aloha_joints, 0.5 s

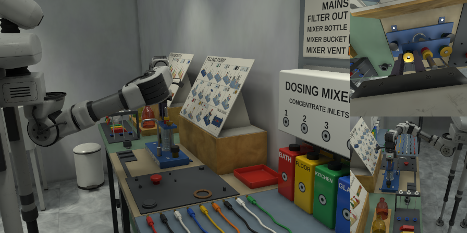R joints 25 107 -81 98 -72 96 -109, 688 225 162, 0 0 -100, 7 -100 0, 25. Torso joints 549. Base. Camera 315 -1135 485, 29 93 -23, 95 -31 -5
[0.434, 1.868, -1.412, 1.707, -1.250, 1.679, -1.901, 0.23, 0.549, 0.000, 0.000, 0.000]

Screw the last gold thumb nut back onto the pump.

[0.451, 1.943, -1.475, 1.715, -1.189, 1.601, -0.736, 0.00, 0.550, 0.000, 0.000, 0.000]
